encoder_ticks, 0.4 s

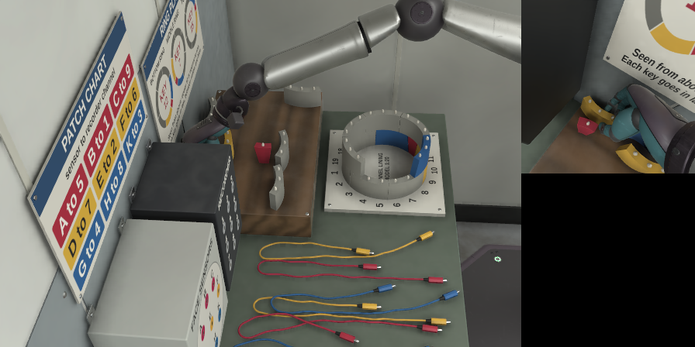R joints 8 78 40 36 -30 33 7, 840 121 47, 1 26 -97, 99 10 4, 14, tips 14 27 124, 15 67 125, 6 43 74, -10 41 66, -22 39 59. Torso joints 704. Base. Camera 522 1101 1064, 13 -69 -71, -99 -12 -7
2137,2941,2498,2456,1708,2421,2132,14,14,27,124,15,67,125,6,43,74,-10,41,66,-22,39,59,704,0,0,2048

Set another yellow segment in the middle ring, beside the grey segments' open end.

2136,2942,2498,2456,1708,2420,2132,8,15,31,124,15,62,125,6,44,74,-10,41,67,-21,39,59,704,0,0,2048
